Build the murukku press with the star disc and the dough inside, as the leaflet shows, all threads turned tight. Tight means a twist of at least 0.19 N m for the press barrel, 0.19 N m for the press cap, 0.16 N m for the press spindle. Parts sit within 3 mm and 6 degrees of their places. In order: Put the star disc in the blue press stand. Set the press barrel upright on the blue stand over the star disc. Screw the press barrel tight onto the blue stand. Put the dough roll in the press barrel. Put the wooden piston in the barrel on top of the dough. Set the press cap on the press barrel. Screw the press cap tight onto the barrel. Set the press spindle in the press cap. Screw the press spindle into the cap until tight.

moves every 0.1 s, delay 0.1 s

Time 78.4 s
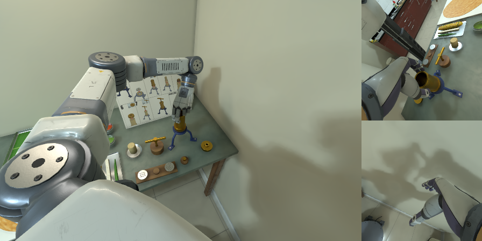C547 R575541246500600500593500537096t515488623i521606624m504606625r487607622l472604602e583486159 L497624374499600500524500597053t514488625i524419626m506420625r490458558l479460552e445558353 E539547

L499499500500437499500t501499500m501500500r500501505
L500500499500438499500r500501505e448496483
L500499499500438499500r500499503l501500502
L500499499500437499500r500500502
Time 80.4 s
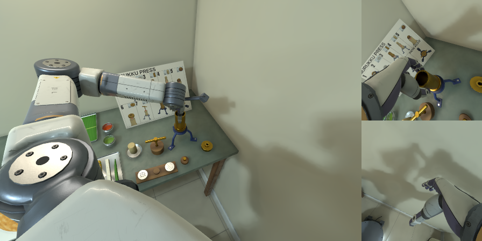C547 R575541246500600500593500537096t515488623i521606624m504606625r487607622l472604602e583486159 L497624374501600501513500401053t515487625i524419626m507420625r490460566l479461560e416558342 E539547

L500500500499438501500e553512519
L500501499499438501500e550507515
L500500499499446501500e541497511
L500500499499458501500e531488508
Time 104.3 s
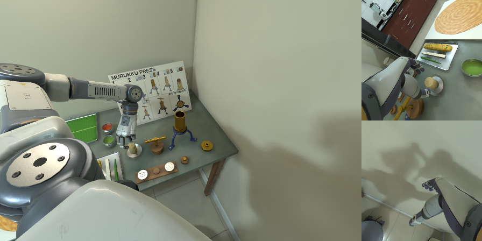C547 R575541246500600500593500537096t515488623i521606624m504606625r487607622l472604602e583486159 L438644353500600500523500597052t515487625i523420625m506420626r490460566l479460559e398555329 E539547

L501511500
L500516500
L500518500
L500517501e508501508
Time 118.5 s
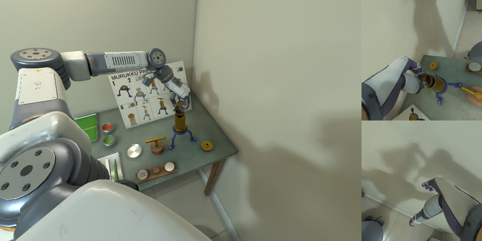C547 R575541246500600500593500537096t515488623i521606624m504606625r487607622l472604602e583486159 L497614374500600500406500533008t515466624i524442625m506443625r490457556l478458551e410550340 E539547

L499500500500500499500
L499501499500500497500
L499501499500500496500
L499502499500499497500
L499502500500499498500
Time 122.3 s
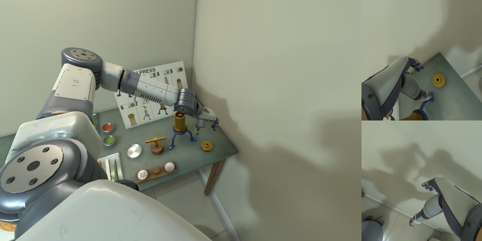C547 R575541246500600500593500537096t515488623i521606624m504606625r487607622l472604602e583486159 L528638361500600500408500460072t515497625i524410625m506410625r490459566l478460559e431555350 E539547

L507535498500494500500
L503525499
L501517500
L500508500
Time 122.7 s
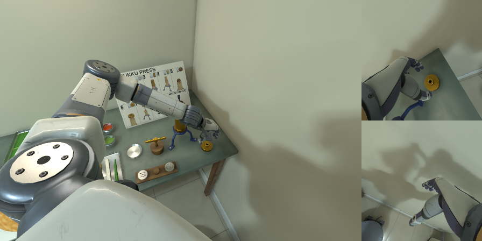C547 R575541246500600500593500537096t515488623i521606624m504606625r487607622l472604602e583486159 L532653360500600500412499452072t515497625i524410625m506410625r490459566l478460559e438565350 E539547

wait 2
L500500500
hold
L500502500
L500504500
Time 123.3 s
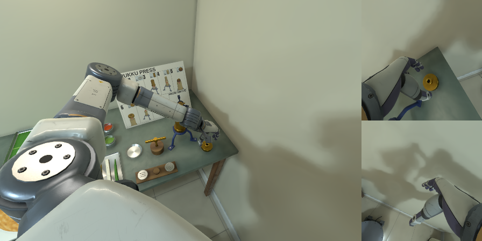C547 R575541246500600500593500537096t515488623i521606624m504606625r487607622l472604602e583486159 L532655360500600500412500452072t515497625i524410625m506410625r490459566l478460559e438566350 E539547

L500509500
L500515500
L500519501
L500520501
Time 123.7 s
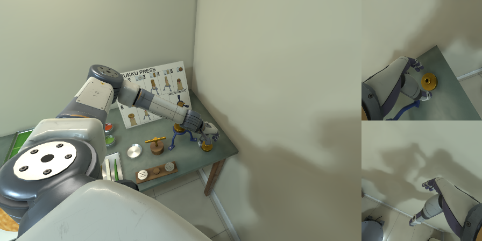C547 R575541246500600500593500537096t515488623i521606624m504606625r487607622l472604602e583486159 L532659360500600500412500452072t515497625i524410625m506410625r490459566l478460559e439568350 E539547

L500517500
L500512499e504505500
L500507500
hold
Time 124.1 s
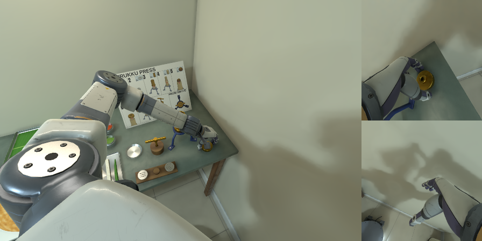C547 R575541246500600500593500537096t515488623i521606624m504606625r487607622l472604602e583486159 L532665360500600500412500452072t515497625i524410625m506410625r490459566l478460559e441572350 E539547

hold
hold
Lt500496500i499505500m500505500
hold
Li500505500m500505500
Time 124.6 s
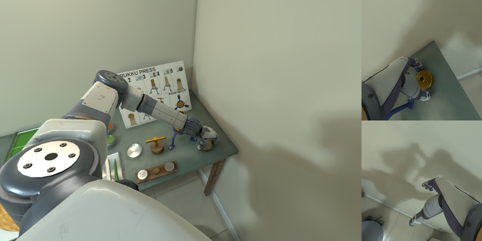C547 R575541246500600500593500537096t515488623i521606624m504606625r487607622l472604602e583486159 L532666360500600500412500452070t515496625i524411625m506411625r490459566l478460559e441572350 E539547

Lt499497500i500505500m500505500
Lt499497500i500505500m500505500
Lt500497500i500505500m500505500
Lt500497500i501500500m500505500
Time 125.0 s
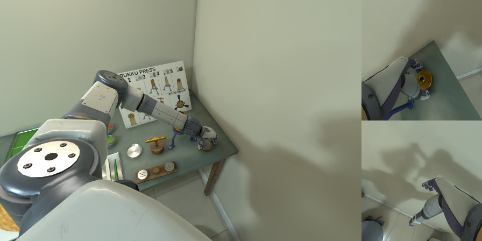C547 R575541246500600500593500537096t515488623i521606624m504606625r487607622l472604602e583486159 L532666360500600500412500452059t515491625i524418625m506418626r490459566l478460559e441572350 E539547

Lt500496500i500499500m500502500
Lt501491500i499505500m500504499r500500499
Lt501480498i499511499m500510498r500500497l501500498
Lt502471495i499515498m499514496
Lr500500497l501499497
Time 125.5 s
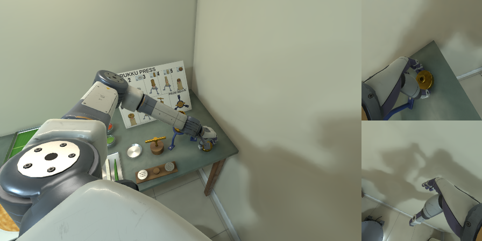C547 R575541246500600500593500537096t515488623i521606624m504606625r487607622l472604602e583486159 L532666360500600500412500452054t515489625i524420626m506421626r490459564l478460559e441572350 E539547

L500497500t502470494i499516498m500516496r500500497
L500491500l500500498
L500480500500499499500i498516497r500500497l500500498
L499468501
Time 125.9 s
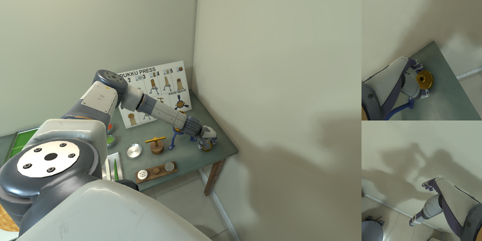C547 R575541246500600500593500537096t515488623i521606624m504606625r487607622l472604602e583486158 L532665360500600500412500452052t515488625i524421626m507421625r490459561l479460555e441571350 E539547

L496457502500497500500r500499497l500499498
L493450503500494500500e483472500
L489448504500490500500l500499498
L485449506500486500500r499499498l500499498
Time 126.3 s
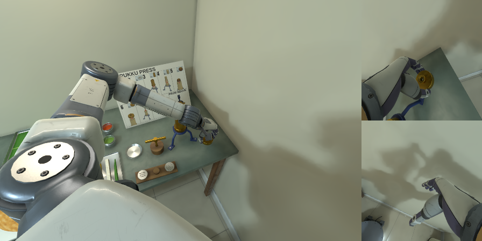C547 R575541246500600500593500537096t515488623i521606624m504606625r487607622l472604602e583486158 L530649361501600500415501448052t515488625i524421625m507422625r490459558l478459553e435563350 E539547

L481454507499484500500
L479457508499482500500
L476461510500480500500
L474464511500478501500
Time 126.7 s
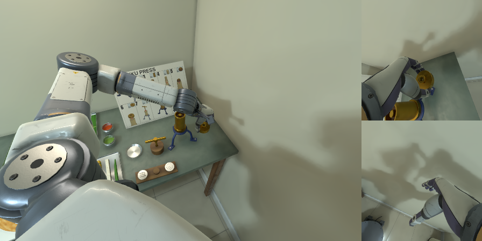C547 R575541246500600500593500537096t515488623i521606624m504606625r487607622l472604602e583486159 L523629364501600500429501430052t515488625i524421625m507422625r490458556l478458551e425556347 E539547

L473470511500476501500e485489494
L472473511500475500500e487491494
L471479512500474500500e488493493
L469485513500473501500
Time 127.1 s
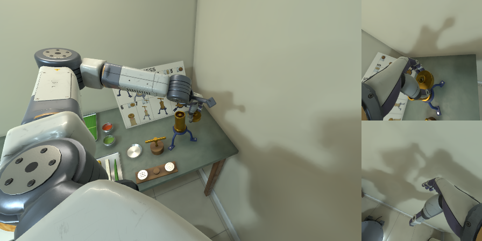C547 R575541246500600500593500537096t515488623i521606624m504606625r487607622l472604602e583486159 L512616368501600500456501410052t515488625i524421625m507422625r490458556l478458551e418552344 E539547

L470493512500474501500
L474502511500478500500
L482509508500484500500
L490512504500491501500
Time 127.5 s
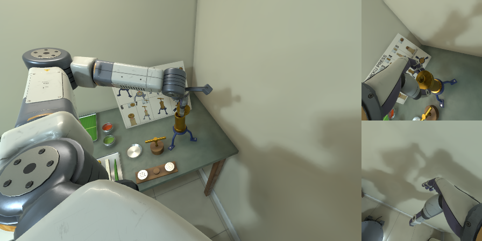C547 R575541246500600500593500537096t515488623i521606624m504606625r487607622l472604602e583486159 L500613373501600500490500400052t515488625i524421625m507422625r490458556l478458551e414551342 E539547

L497510501
L500505500
L500501500500500500500
hold
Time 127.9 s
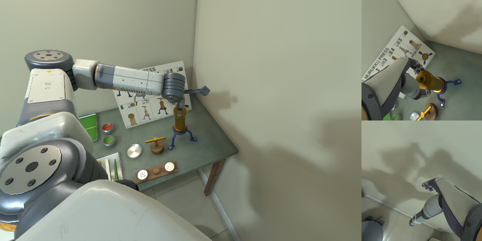C547 R575541246500600500593500537096t515488623i521606624m504606625r487607622l472604602e583486158 L497617374500600500498500400052t515488625i524421625m507422625r490458556l478458551e414552342 E539547

hold
L500501500
L501503500
L501505500499500500500
L500507500
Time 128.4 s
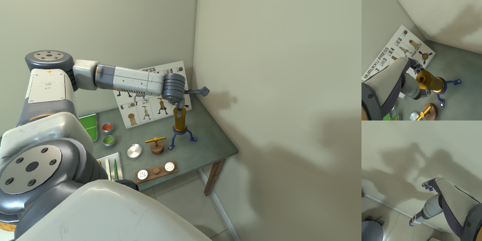C547 R575541246500600500593500537096t515488623i521606624m504606625r487607622l472604602e583486159 L497617374500600500498500400052t515488625i524421625m507422625r490458556l478458551e415553342 E539547

L500506500t501470494i499515498m499515496r500499500
L500504500500501499500
L500502500500502499500
L500501500500505500500
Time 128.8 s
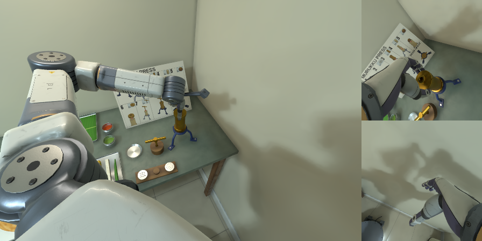C547 R575541246500600500593500537096t515488623i521606624m504606625r487607622l472604602e583486159 L497620374501600499498499400052t515488625i524421625m506422625r490457556l478458551e415553342 E539547

L500501500500512500500
L500501500500520500500
L500501500499532500500
L500502500499542500500
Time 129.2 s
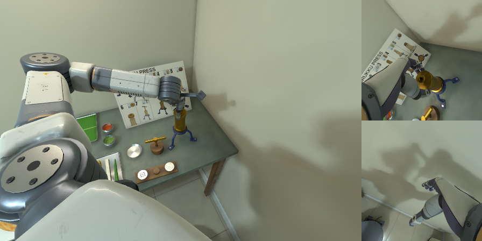C547 R575541246500600500593500537096t515488623i521606624m504606625r487607622l472604602e583486159 L497620374501600500482500402052t515488625i524421626m506422625r490457556l478458551e411553340 E539547

L500501499500545500500
L500501499500542500500
L500502499499538500500
L500502499499537500500
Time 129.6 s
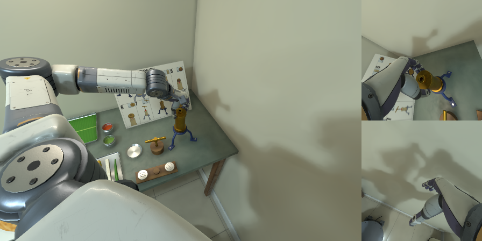C547 R575541246500600500593500537096t515488623i521606624m504606625r487607622l472604602e583486159 L498620374499600499430499429052t514488625i524421626m506421625r490457556l478458551e403553334 E539547

L500502499499536500500e502497503
L500502499500537500500
L500501499500537500500
L500501499500540500500
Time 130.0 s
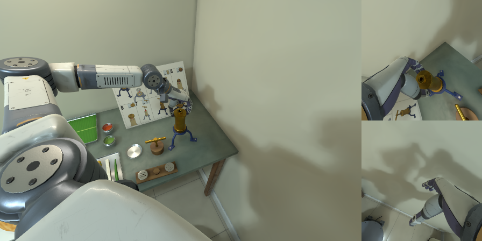C547 R575542246500600501593500537096t515488623i521606624m504606625r487607622l472604602e583486159 L498621374500600500404499473052t515488625i524421626m506422625r490457556l478458551e403553334 E539547

L500502498499545501500
L500502498499548501500
L499502498500554501500
L499502498500560501500
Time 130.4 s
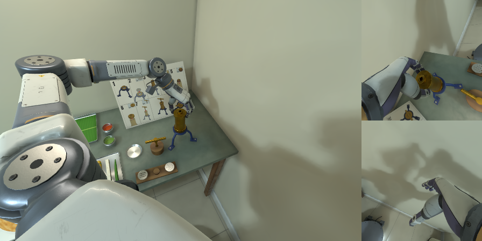C547 R575542246500600500593500537096t515488623i521606624m504606625r487607622l472604602e583486159 L498621374499600500405499532052t514488625i524421626m506422625r490457556l478458551e411554340 E539547

L499502498500562501500e552503525
L499502498500563501500
L498501499500564501500e553496518
L498501499500563502500
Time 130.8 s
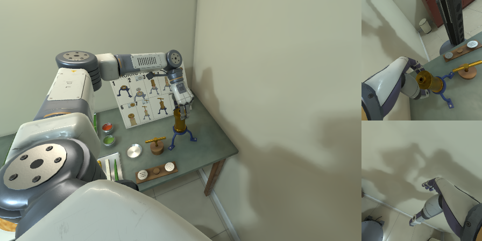C547 R575541246500600500593500537096t515488623i521606624m504606625r487607622l472604602e583486159 L498620373500600501462500593052t514489625i524422626m506422625r490457556l478458551e430556349 E539547

L498501499501563502500e540494509
L498501500501559501500
L498501500501549501500
L499500500501535501500
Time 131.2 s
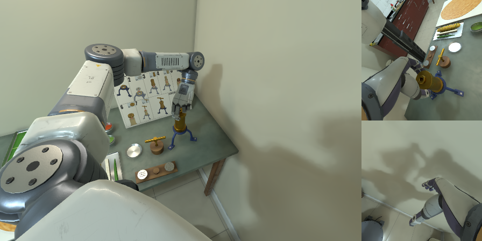C547 R575540246500600500593500537096t515488623i521606624m504606625r487607622l472604602e582486158 L497619373501600500547499588052t514489625i524422626m506423625r490457556l478458551e446553353 E539547

L499498500501519501500
L499495500501507501500
Le500494500
hold
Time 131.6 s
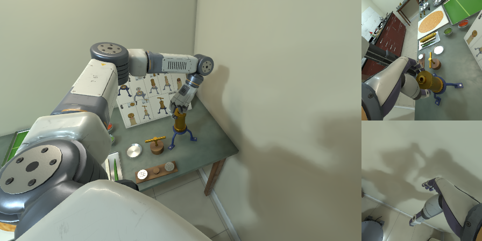C547 R575540246500600500593500537096t515488623i521606624m504606625r487607622l472604602e583486158 L497619373500600500573500568052t515489625i524422626m506423625r490457556l478458551e449552353 E539547

hold
hold
Lt502470495i499513498m500513497
L500499501500500500500t501486499i499506499m500506499
L500500501500499500500t500501500i500499500m500500499
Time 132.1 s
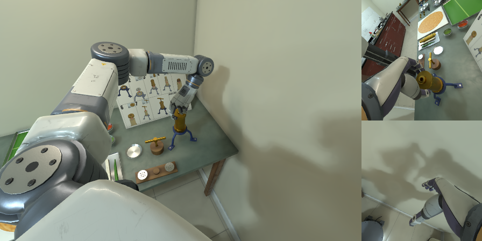C547 R575541246500600500593500537096t515488623i521606624m504606625r487607622l472604602e583486158 L497620373500600501573500568052t515489625i524422626m506422625r490457556l478458551e449552353 E539547

L500500501500498500500t500503500i500498500m500498500
L500500501500497500500t500504500i500496500m500496500
L500500501500493500500t501504500i500494500m500494500r500501502l500501502
L500501500500485500500t501501500r500501504l500501503
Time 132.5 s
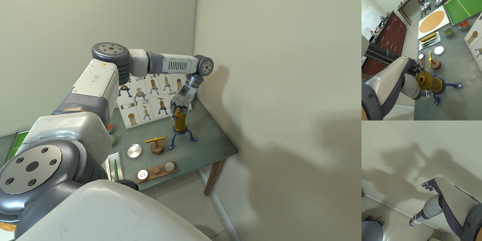C547 R575541246500600500593500537096t515488623i521606624m504606625r487607622l472604602e583486159 L497620374500600500571500570058t514492625i524419626m506419626r490457556l478458551e449552354 E539547

L500501500500468500500t501499500i500498500r500503505l501502505
L500500500500453500500t500498500r500501506l500501503e483505498
L499500500500445500500l501502503
L499500500500443499500m500501500r500499503l501501503e464501493
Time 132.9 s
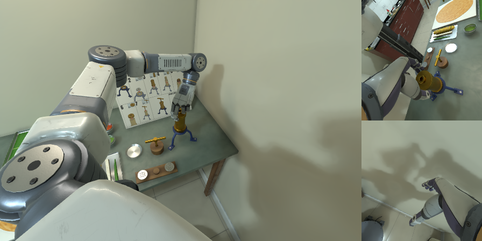C547 R575541246500600500593500537096t515488623i521606624m504606625r487607622l472604602e583486159 L497620374499600500537500593064t515493625i524415626m506414625r490460562l478460556e445554353 E539547

L499500500500442499500t500499500r500500502
L500500500500443499500r500500502l500500502
L500500500500443499500
L500500499500443499500e451496479
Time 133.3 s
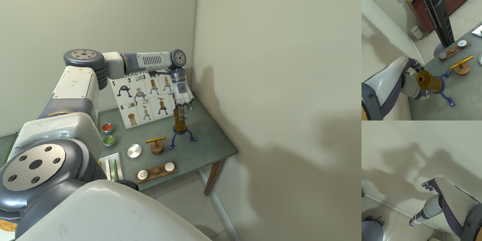C547 R575541246500600500593500537096t515488623i521606624m504606625r487607622l472604602e583486159 L497620374499600500458499591062t515492625i524415626m506415625r490459565l479461559e430555349 E539547

L500499499500443499500
L500500499501443499500
L500499499501450499500
L500499499501457499500
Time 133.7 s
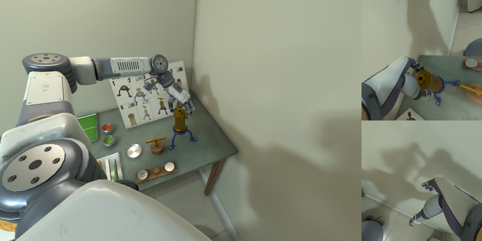C547 R575541246500600500593500537096t515488623i521606624m504606625r487607622l472604602e583486159 L497620374499600499405499531062t515492625i524415626m506415625r490459566l478461559e411554340 E539547

L501500500500460500500
L501501500500462500500
L501500499500463500500
L500500499500464499500
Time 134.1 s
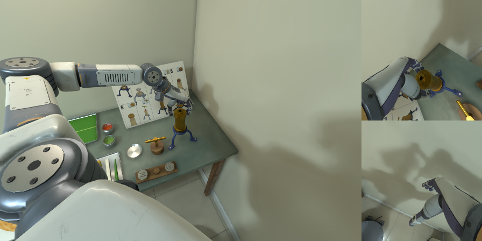C547 R575541246500600500593500537096t515488623i521606624m504606625r487607622l472604602e583486159 L497620374499600500404499473062t515492625i524415626m506415625r490459566l478461559e403553334 E539547

L500500499500463500500
L500500500500462500500
L501499501501461500500
L501500501501455500500m501500500
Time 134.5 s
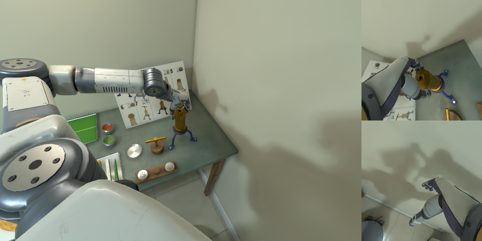C547 R575541246500600500593500537096t515488623i521606624m504606625r487607622l472604602e583486159 L497620373500600499430499429062t515492625i524415626m506415626r490459566l478461559e402553333 E539547

L501500501500449500500
L501500501500445500500e540503527
L501500501500443500500
L501500501500442501500e552499527
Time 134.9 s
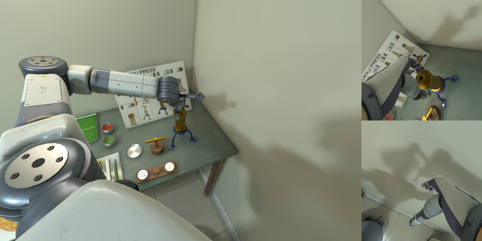C547 R575541246500600500593500537096t515488623i521606624m504606625r487607622l472604602e583486159 L497620374501600499491499400062t515492625i524415626m507415625r490459566l478461559e413555341 E539547

L500500500500443501500
L500499500500442501500
L500501499499442501500e544505513
L500501499499449501500e538493510
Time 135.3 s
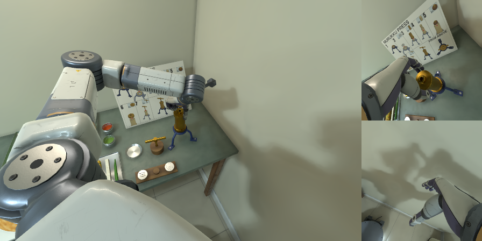C547 R575541246500600500593500537096t515488623i521606624m504606625r487607622l472604602e583486159 L497620374501600501566500425062t515492625i524415626m507415625r490459566l478461559e432556350 E539547

L500500500499459501500e529485507
L500499500499475500500
hold
hold
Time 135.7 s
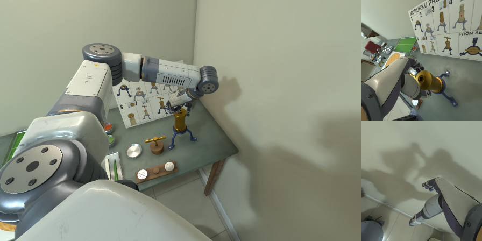C547 R575540246500600500593500537096t515488623i521606624m504606625r487607622l472604602e582486158 L497619374500600501597500474062t515492625i524415626m507415625r490459566l478461559e444552353 E539547

hold
hold
Lt500497500i500504500m499505500e503494501
L500500501500501501500
